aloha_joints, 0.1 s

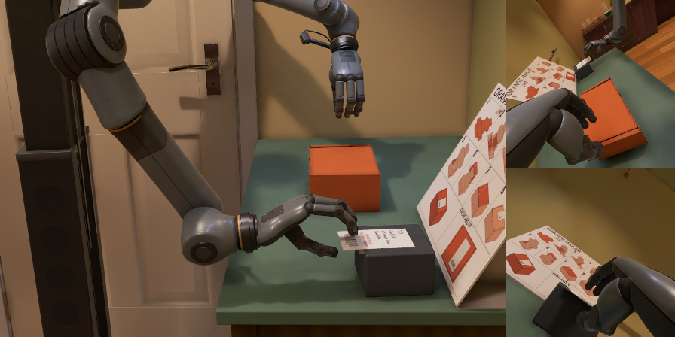R joints -7 55 -57 78 79 68 -19, 426 -422 81, 85 -4 -53, 53 -3 85, 39, tips 17 19 124, 26 74 125, 6 75 125, -15 75 121. L joints 43 50 -61 93 95 -52 -51, 521 103 170, -6 -2 -100, -5 100 -2, 33, tips 17 -22 124, 26 -72 125, 6 -72 124, -15 -72 121. Torso joints 861. Base. Camera 243 -1476 544, 4 95 -31, 100 -6 -4
[0.747, 0.874, -1.065, 1.629, 1.656, -0.911, -0.890, 0.35, 0.017, -0.022, 0.124, 0.026, -0.072, 0.125, 0.006, -0.072, 0.124, -0.015, -0.072, 0.121, -0.116, 0.951, -0.988, 1.368, 1.379, 1.191, -0.338, 0.41, 0.017, 0.019, 0.124, 0.026, 0.074, 0.125, 0.006, 0.075, 0.125, -0.015, 0.075, 0.121, 0.861, 0.000, 0.000, 0.000]

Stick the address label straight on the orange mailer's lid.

[0.747, 0.875, -1.065, 1.631, 1.655, -0.911, -0.889, 0.34, 0.017, -0.022, 0.124, 0.026, -0.072, 0.124, 0.006, -0.072, 0.124, -0.015, -0.073, 0.121, -0.103, 0.946, -0.981, 1.360, 1.387, 1.172, -0.342, 0.41, 0.017, 0.019, 0.124, 0.026, 0.074, 0.125, 0.006, 0.075, 0.125, -0.015, 0.075, 0.121, 0.861, 0.000, 0.000, 0.000]
